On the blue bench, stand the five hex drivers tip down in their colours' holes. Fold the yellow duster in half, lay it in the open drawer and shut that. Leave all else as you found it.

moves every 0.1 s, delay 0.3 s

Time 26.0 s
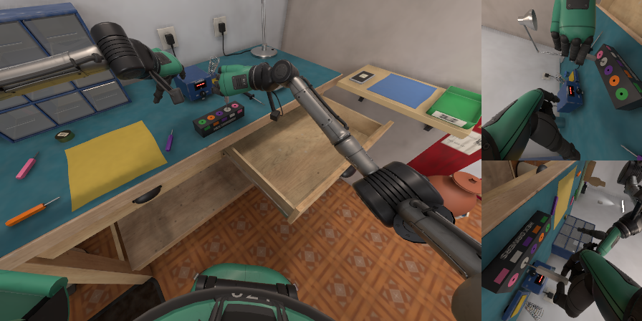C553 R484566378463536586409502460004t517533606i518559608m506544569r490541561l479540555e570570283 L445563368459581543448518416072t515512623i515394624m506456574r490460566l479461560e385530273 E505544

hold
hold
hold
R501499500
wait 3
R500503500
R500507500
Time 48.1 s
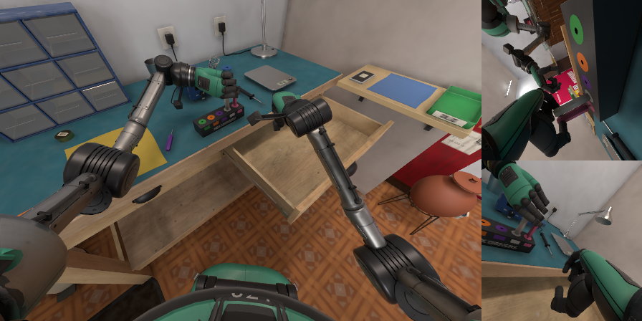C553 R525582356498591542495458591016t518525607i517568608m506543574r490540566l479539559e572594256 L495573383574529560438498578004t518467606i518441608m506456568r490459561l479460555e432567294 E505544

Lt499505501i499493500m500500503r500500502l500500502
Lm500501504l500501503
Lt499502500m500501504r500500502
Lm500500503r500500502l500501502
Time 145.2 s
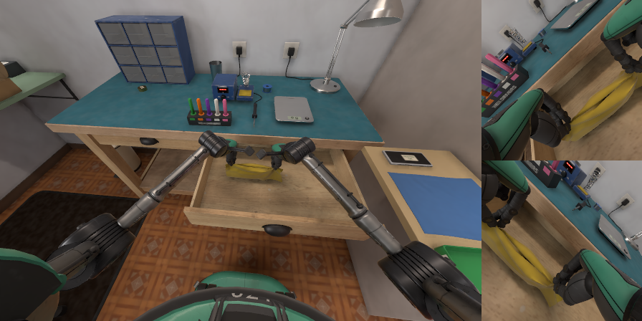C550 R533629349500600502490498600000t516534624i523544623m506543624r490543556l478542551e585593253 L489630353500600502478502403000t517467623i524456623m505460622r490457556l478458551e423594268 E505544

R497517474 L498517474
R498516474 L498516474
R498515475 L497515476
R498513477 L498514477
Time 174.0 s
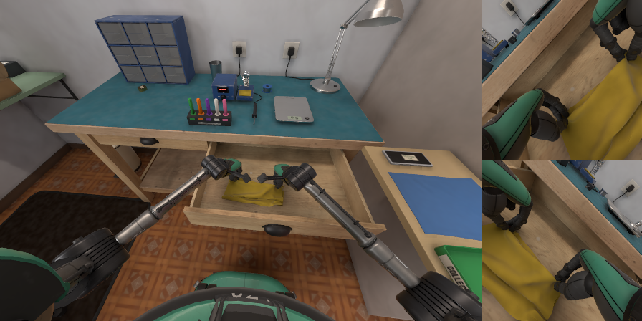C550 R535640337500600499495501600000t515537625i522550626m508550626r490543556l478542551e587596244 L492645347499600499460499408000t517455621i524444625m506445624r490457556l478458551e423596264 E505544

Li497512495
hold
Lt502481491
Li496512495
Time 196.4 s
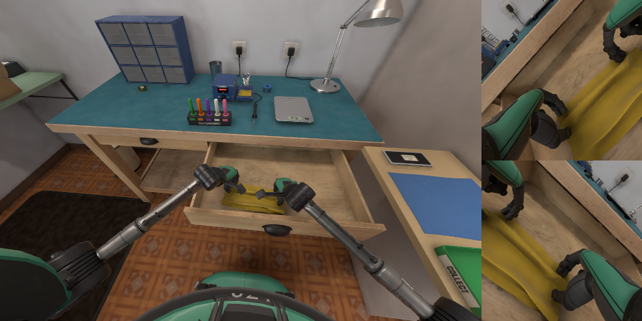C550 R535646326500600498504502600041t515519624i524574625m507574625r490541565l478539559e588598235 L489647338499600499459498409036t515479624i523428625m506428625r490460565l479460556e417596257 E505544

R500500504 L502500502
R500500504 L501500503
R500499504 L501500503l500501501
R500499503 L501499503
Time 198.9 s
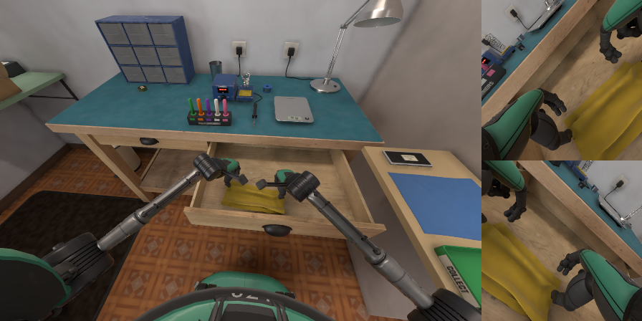C550 R535639327500600499503501600035t515523624i524572625m506573625r490540566l479539559e589597237 L490641339499600499458498409034t515478624i523429625m506428625r490460566l479461559e417595260 E505544

R499511499t500497501i500501501r500500501l500500501 L500511499
R500509500 L500509500
hold
R500501500 L500501500
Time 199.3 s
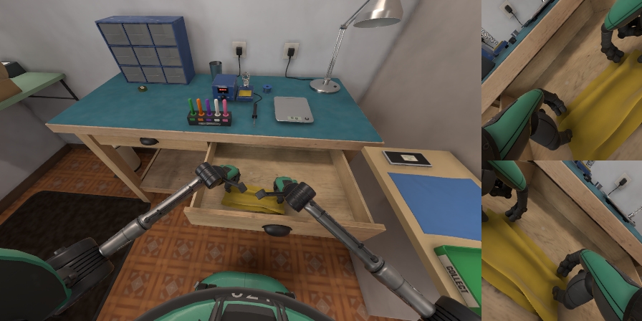C550 R535646326500600501503499600031t515525624i523571625m506571625r490540566l479539559e589597235 L490648338499600498458498409034t515478624i523429625m506428625r490460566l479461559e418596258 E505544

R500500499500499500500
Rt500506500i500494500m500496501 Lt500495500i500504500m500504500
hold
R500500500t500506500i500493500m500495500 Lm500504500
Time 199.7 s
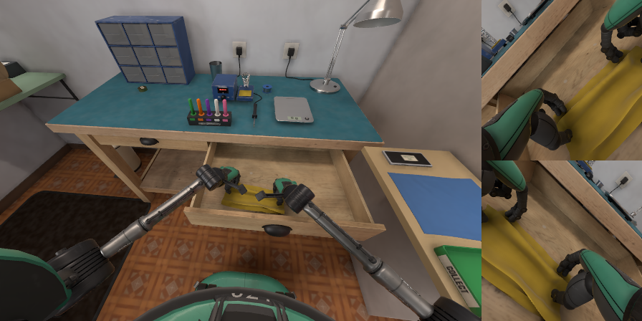C550 R535647326500600501502499600034t515523625i524572626m506571625r490540566l479539560e589598235 L490650338499600499458498409034t515478624i523429625m506428625r490460566l479461559e418596258 E505544

Rt500505500i500493500m500494500 Lt500496500i500504500m500504500
Rt500505500i500493500m500494500 Lt500496500m500504500
Rt500505500i500493500m500494500 Lt500496500i500504500m500504500
Rt500506499i500493499m500494499 Lt500496500i500504500m500504500
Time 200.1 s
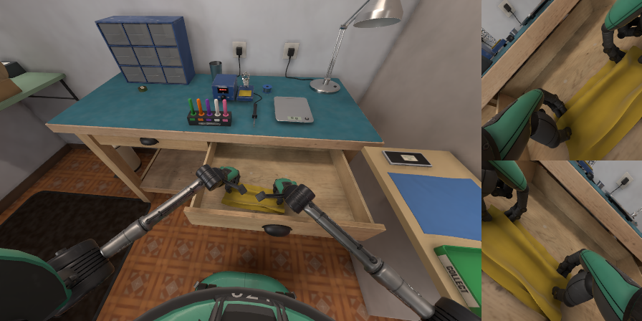C550 R535647326500600500502500600019t515530625i524562626m506565626r490540566l479539560e589597235 L490650338499600499458498409023t515472624i523434625m506434625r490460566l479461559e418596258 E505544

Rt500506499i500493499m500494499 Lt500496500i500504500m500504500
Rt500505500i500494500m500495500 Lt500496500i500504500m500504500
Rt500504500i500495500m500495500 Lt500496500i500504500m500505500
Rt500504500i500494499m500495500 Lt500496500i500504500m500505500
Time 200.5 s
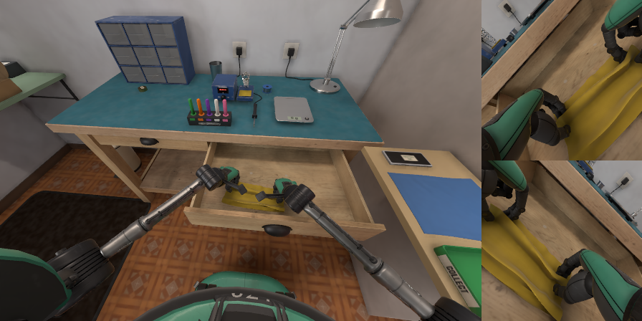C550 R535647326500600500502500600005t515536624i524554625m506557625r490540566l479539560e589597235 L490650338499600499458498409014t515468624i523439625m506439625r490460566l479461559e418596258 E505544

Rt500505500i500494499m500495500 Lt500496500i500504500m500505500
Rt500506500m500495500 Lt500495500i500504500m500505500
Rt500505500m500494500 Lt500495500i500504500m500505500
Rt501511497i498495498m499495498r500500499 Lt500495500i500505500m500505500
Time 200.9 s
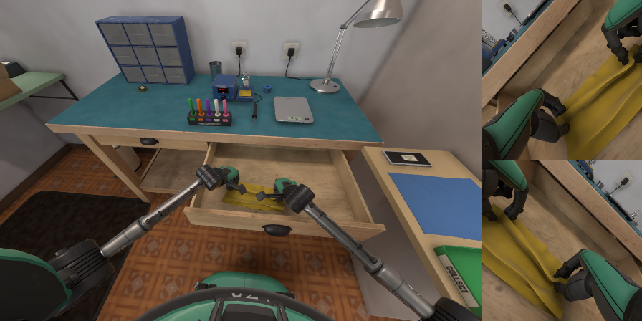C550 R535647326500600501502499600000t515537625i525550626m507553626r490540566l479539560e589597235 L490650338499600499458498409005t515464624i524443625m506444625r490460566l479461559e418596258 E505544

Rt502523491i496491496m498490494r500500497l500500498 Lt500494500i500505500m500506500
Rt503533486i494486494m498486491 Lt500492499i500506499m500506499
Rt504535484i494486493m499485491r500500497l501500497 Lt500497499i500506499
Rr500500497 Lt501485495i498507498m499508496r500500499
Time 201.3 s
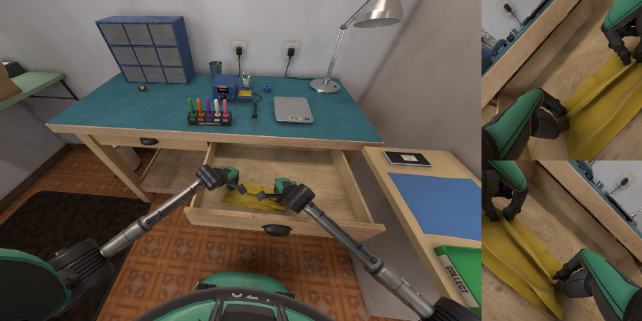C550 R535647327500600501502499600000t514537626i524548625m506550626r490540565l479539559e589597235 L490649338499600499458498409000t515462626i524447626m507448627r490460566l479461559e418596258 E505544

Ri493488494r500500497l501501497 Lt502474489i496511495m498513492r500500497l500500498
Rr500500497 Lt503465484i495515493m497517490l501500497
Rr500500497l500500498 Lr500500497
Rr500501497l500500498 Lr500500497l501499497
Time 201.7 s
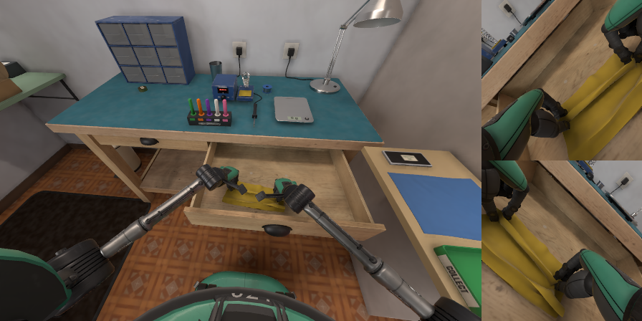C550 R535647326500600501502499600000t514539625i526547624m505550626r490540562l479540556e589597235 L490649338499600499458498409000t516462626i524449626m508449627r490460565l479461559e418596258 E505544

Rl500500498 Li493511495
Rr500501498l500501498 Lr500500497l500500498
Rr500501498l500501498 Lr500499497l500500498
Li494513494l500500498
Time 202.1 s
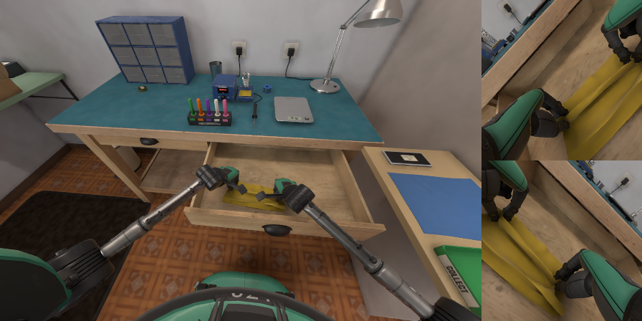C550 R535647326500600501502499600000t514539625i525548625m505550626r490541558l479540553e589597235 L490649338499600499458498409000t515461625i525450625m507449627r490460561l479460555e418596258 E505544

Rr500501499l500501499 Lr500499497l500499498
Rr499502499 Lr500499498
Li499515493l500499499
R501498500 L499499501r500499499l500499499
R501496500 L499496501r500499499
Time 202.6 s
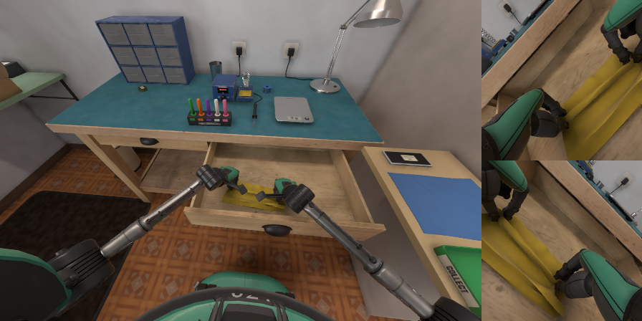C550 R535647326500600501502499600000t514539625i525548625m505550626r490542556l478542551e589598235 L490649338499600499458498409000t514461625i520449626m506450626r490459557l478459552e418597258 E505544

R501492500 L499491501
R501488500 L499487501r499499499
R500484501 L499484500
R500482501 L499482500
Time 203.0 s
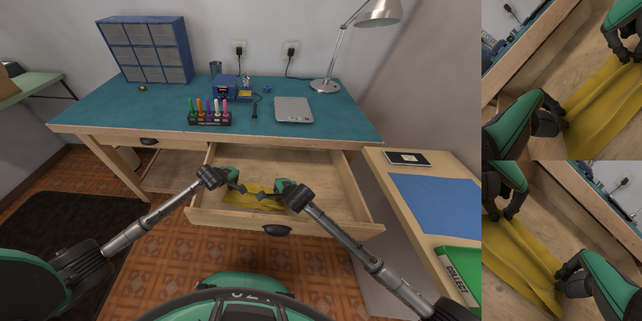C550 R535646326500600500502500600000t514539625i525548625m505550626r490543556l478542551e589597235 L490648338499600498458498409000t514461625i522449626m506450627r490458556l478459551e418596258 E505544

R501485500 L499486500
L499493500
hold
R500500500
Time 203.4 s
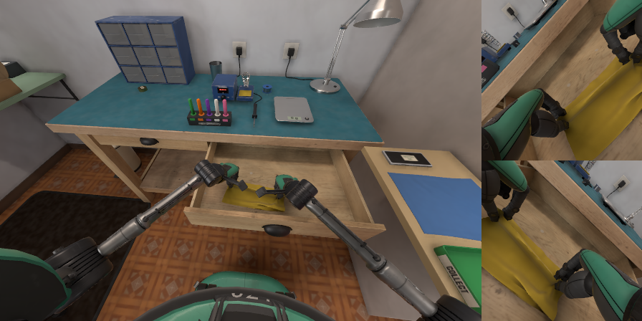C550 R535639326500600501502499600000t514539625i525548625m505550626r490543556l478542551e590597236 L490641338499600499458499409000t514461625i522449626m506450626r489457556l478458551e417596259 E505544

hold
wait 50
R501500504505500500500 L499500502504500498500
R502501507509501500500 L499501504509500496500
R503502508511501500500 L500501505511500495500
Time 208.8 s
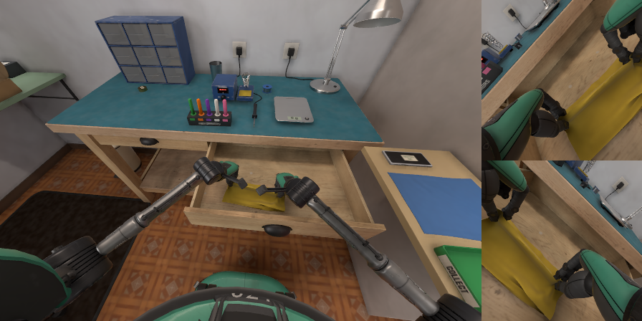C550 R535639326500600501502499600000t514539625i525548625m505550626r490543556l478542551e590597236 L490641338499600499458498409000t514461625i522449626m506450626r489457556l478458551e417595259 E505544

R503502508511500500500 L500501505511499495500
R503502509511500499500 L499501505511499495500
R503502508510501499500 L499501504511499495500
R502501504507501500500 L499501502507500497500
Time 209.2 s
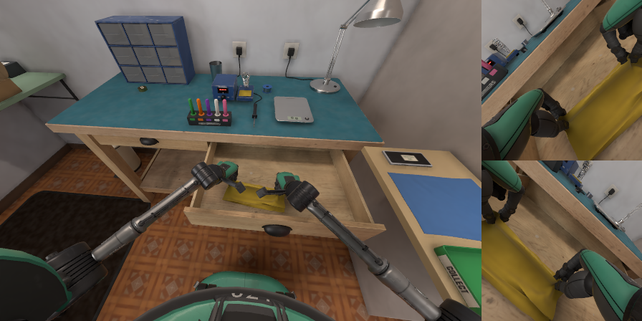C550 R536639330500599515503485599000t514539625i525548625m505550626r490543556l478542551e590597233 L490641341505599512459513410000t514461625i522449626m506450626r489457556l478458551e415596255 E505544

R501500502503500500500
L499500501501500500500
hold
hold
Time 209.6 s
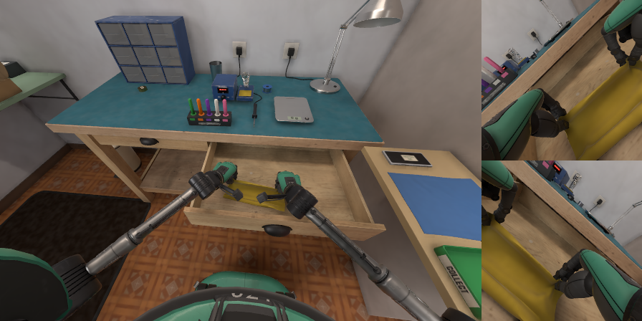C550 R537640333501597524504476597000t514539625i525548625m505550626r490543556l478542551e590598231 L491642342510597522460524412000t514461625i522449626m506450626r489457556l478458551e415597251 E505544

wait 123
R501505499 L499504501
R501509499 L499509502
R500511499498500500500 L499510501498500501500
R500509498496500500500 L500508500496500502500
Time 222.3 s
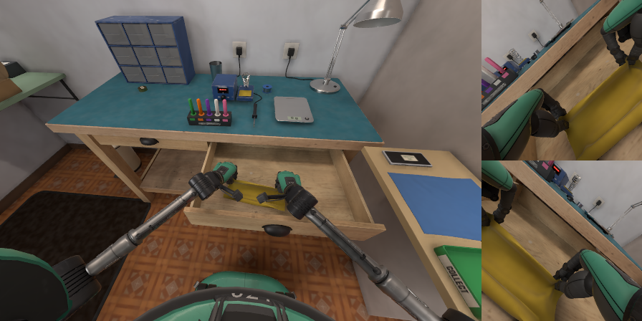C550 R537640333501597524504476597000t514539625i525548625m505550626r490543556l478542551e589598231 L490642342510597522460524412000t514461625i522449626m506450626r489457556l478458551e415598251 E505544

R500507497493500500500 L500507499494500503500
R501507497491500500500e503498510 L500506497492500504500
R501506497490500501500 L499505497491500504500
R501505497490500501500 L499505497491500504500
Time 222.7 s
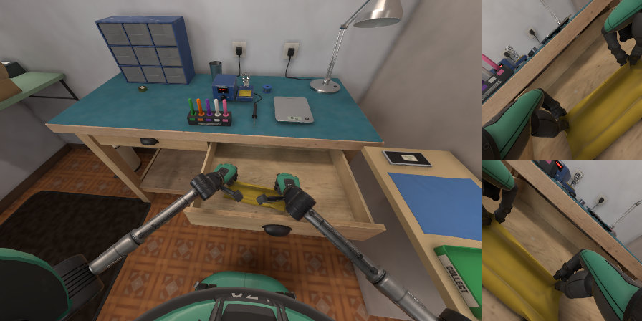C550 R536644332501598519504481598000t514539625i525548625m505550626r490543556l478542551e589598232 L490646342507598517459519411000t514461625i522449626m506450626r489457556l478458551e416598252 E505544

R500504498490500501500 L499505498491500504500
R501505498490500500500 L500504499491500504500
R501503499493500500500 L500502499494500503500
hold
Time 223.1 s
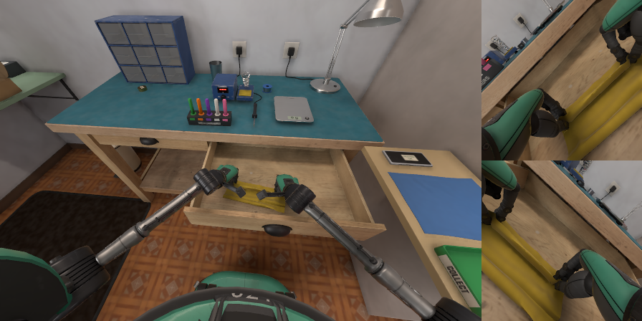C550 R536646331500600505504495600000t514539625i525548625m505550626r490543556l478542551e589597236 L490648340502600504459505409000t514461625i522449626m506450626r489457556l478458551e418597257 E505544

hold
hold
hold
hold
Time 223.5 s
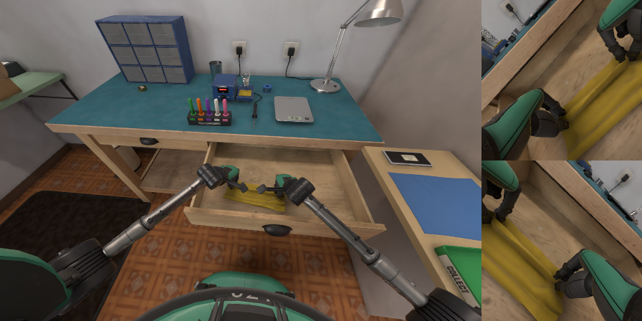C550 R536646330500600499504501600000t514539625i525548625m505550626r490543556l478542551e588597238 L490649339499600499459499409000t514461625i522449626m506450626r489457556l478458551e419597259 E505544

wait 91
Lt504467485m498516491
Rt504523490i496493497m500492494r500499502l500499501 L499501501t503477490i500508496m499508494r500500502l500500501
Rt502502497i500508500m501508498r500499504l501497503 Lt501498497i503490501m500491499r500501504l501502503
Rt501486499i500520501m501520501r500498508l501498507 Lt500515499i501483500m500482499r501502508l501502507
Rt501481500i500516500m500519501l501499504 Lt500520499i500484500r500501505l501501504
Rt500481501i499517500m500514501r500500504l500500503 Lt500520501i500486499m500485500l500500502
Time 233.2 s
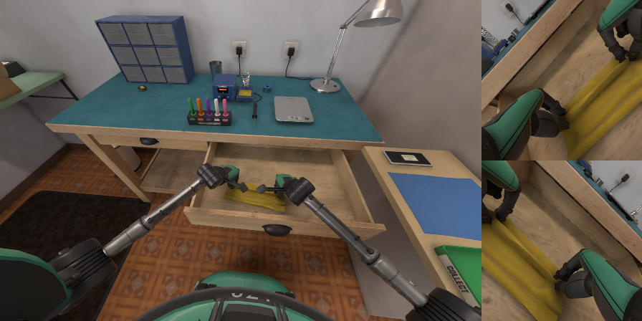C550 R536647330500600499504501600000t514541624i524553626m506555624r490542559l478540553e588597238 L490649339499600499459499409000t516459624i524444626m506445625r490458559l478460553e419597259 E505544

Rt500492500i499510499r500500502l500500502 Lt500509500i500493500m500493500r500500502l500500502
Ri499508499r500500502 Lt500502500i500497500
Ri500502500m500500499 Lr500500502
Ri500499501m500499500l501500501 Lr500500502l500500501
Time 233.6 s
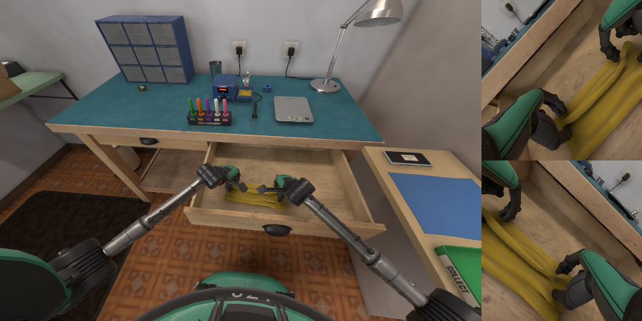C550 R536647330500600499504501600035t515522624i524571625m506572626r490541564l478539558e588597238 L490649340499600499459499409036t515479624i524428625m506428625r490459563l478460557e419597259 E505544

Rt500501500i500502501
Rt500506500i500500499m500498500 Lr500501501
R500499501t501509499i500498499m500496499r500500497l500500497 L501499501
hold
Rt500503499r500500497
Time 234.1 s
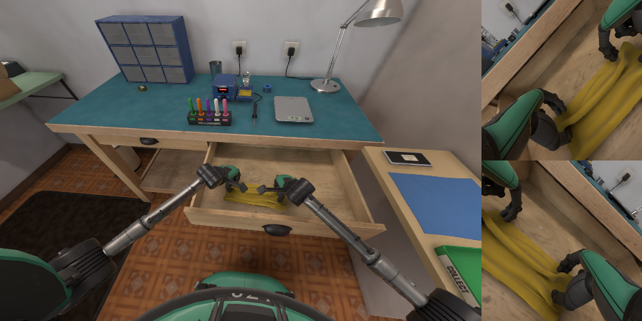C550 R536647330500600499504501600034t515523624i523574625m506571625r490541566l479539559e588597238 L490649340499600499459499409036t515479624i524427626m507428625r490459566l478461559e419597259 E505544

R500499500t499493501i500500501m500503501r500500502l500500502
Ri500500501r500500502 L500499500
R500499501r500500502 L500499501
R500499501m500501500r500500502l501500501
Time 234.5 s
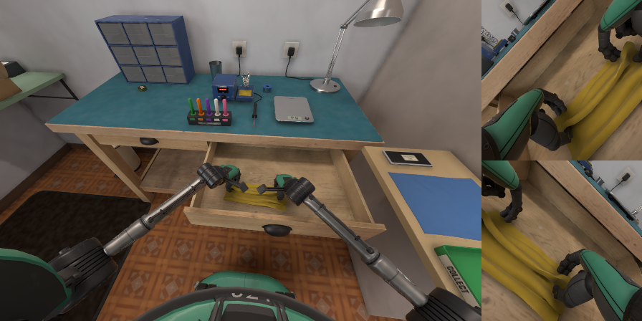C550 R536647330500600499504501600027t515529623i523571625m506568625r490541563l478539557e588597238 L490649340499600499459499409036t515479624i524427626m507428625r490460566l478461559e420597259 E505544

hold
R500499500
L501499501
R500498500
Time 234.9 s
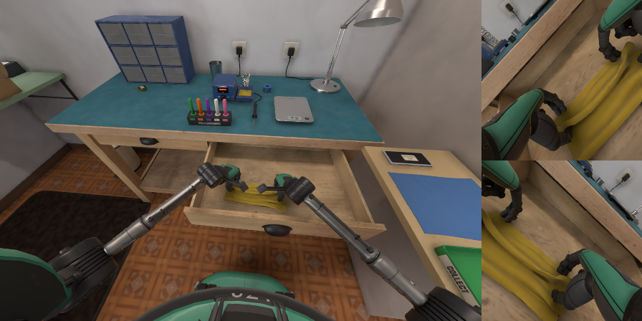C550 R536646331500600499504501600034t515523624i523571626m506571625r490540566l479539559e588597238 L490649340499600499459499409036t515479624i524427626m507428625r490460566l478461559e420597259 E505544

R500494500 L500495500
R500489501 L500489499e496496504
R500481502 L500481501
R500476504 L500475503
R501475506 L500474506
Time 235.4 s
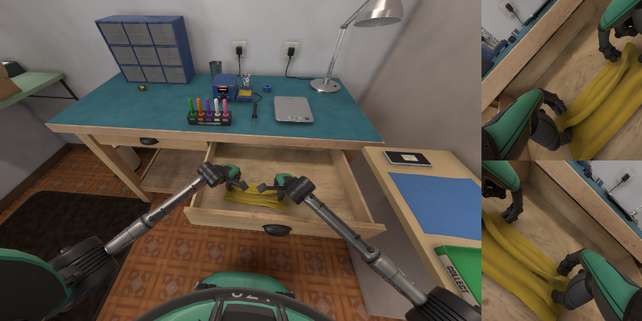C550 R536644331500600499504501600034t515523624i523571626m506571625r490540566l479539559e588597239 L491646340499600499459499409036t515479624i524427626m507428625r490460566l478461559e419596260 E505544

R501476508 L501476508
R500485506 L501485506
R500494503
L500499500
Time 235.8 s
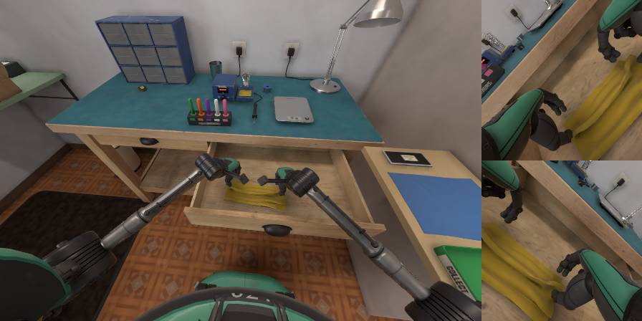C550 R537634333500600499504501600034t515523624i523571626m506571625r490540566l479539559e589596242 L491636343499600499459499409036t515479624i524427626m507428625r490460566l478461559e419594263 E505544

hold
hold
hold
R496508494501497503500 L504507492499497497500
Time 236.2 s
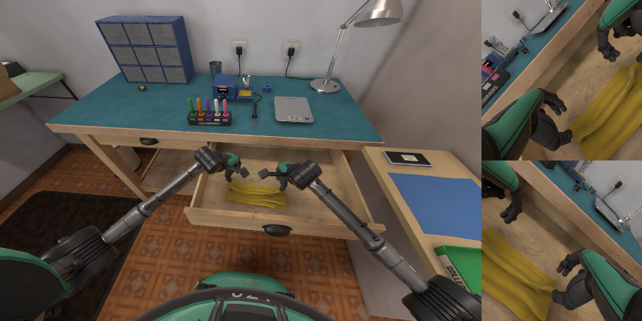C550 R537633334500600499504501600034t515523624i523571626m506571625r490540566l479539559e589596243 L491635343499600499459499409036t515479624i524427626m507428625r490460566l478461559e419594264 E505544

R493515489502494507500 L508513483499493494500
R492518487502493508500 L509516478499492492500
R492517488502494508500 L509515479499492493500
R494517491502495506500 L507516483499493494500
R497516495501497504500 L506516488499495495500
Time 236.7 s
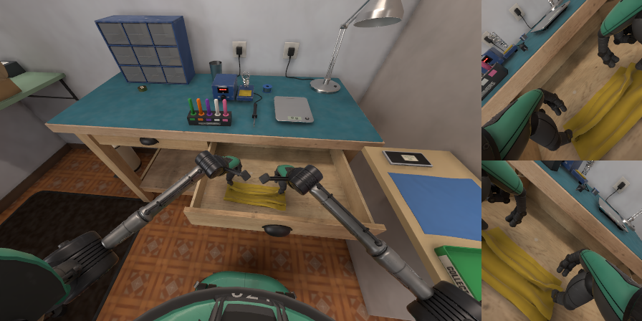C550 R534638331493600500497499600034t515523624i523571626m506571625r490540566l479539559e591596238 L494639338506600498466500406036t515479624i524427626m507428625r490460566l478461559e419597258 E505544

R498513497 L504515493
R499511498500499501500 L502513497500499499500
R499509500 L500511499
R500506500 L500508500
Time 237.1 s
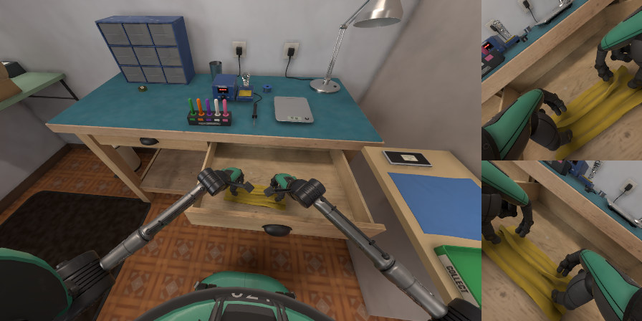C550 R532644328486599501492498600034t515523624i523571626m506571625r490540566l479539559e592596234 L496645332513599498473501404036t515479624i524427626m507428625r490460566l478461559e421600252 E505544

R500503500
L499501500
hold
hold
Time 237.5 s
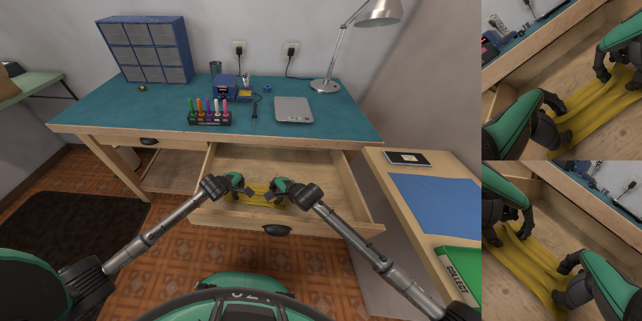C550 R532647328486599501492498600034t515523624i523571626m506571625r490540566l479539559e591596233 L497649332514599498474501404036t515479624i524427626m506428625r490460566l478461559e421600251 E505544

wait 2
R500501500 L500502500
R500503500 L500503500
hold
Rt500503500i500497500m500497500 Lt500498501i500503500m500502501
R500503501t500505500i500494500m500495500 L500502501t500492500i500509500m500508500
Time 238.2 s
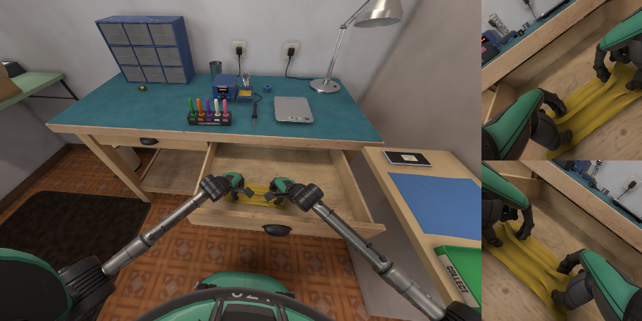C550 R532647328486599501492497600034t515522624i523571626m506571625r490540566l479539559e591596234 L497650332514599498474502404036t515479624i524427626m507428625r490460566l478461559e421600251 E505544

R500503502t500508500i500492500m500493500 L501502502t500488500i500513500m500512500
R500503502t500512500i500492500m500489500 L501503503t500495500i500504500m500503500
R500503502t500505500i500494500m500495500 Lt500488497i499505498m499505498r500500499l501500499
R500503502t500505500m500496500 L501502502t502479493i498510497m499509497r500500497l501500497
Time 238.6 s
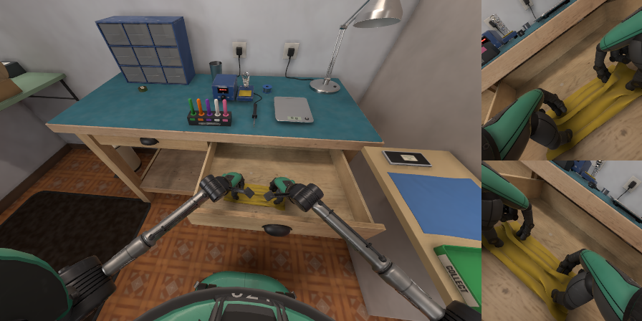C550 R532647329486599501492497600026t515525625i523566626m506567625r490540566l479539559e591596234 L497649333514599498474502404022t515473624i524436626m507435625r490460566l478461559e421600252 E505544

R500503502t500500499m500501500 L501502503t502479493i499511497m499510497
R500503502m500501500 L501501503t501490497i499506499m500505499r500500497
R500502502t500499500i500502500m500503501 L500501503t500496499i500504499l500500498
R501502502i500503500m500503501 L501501503t499500500i500501499m500499500l501500500
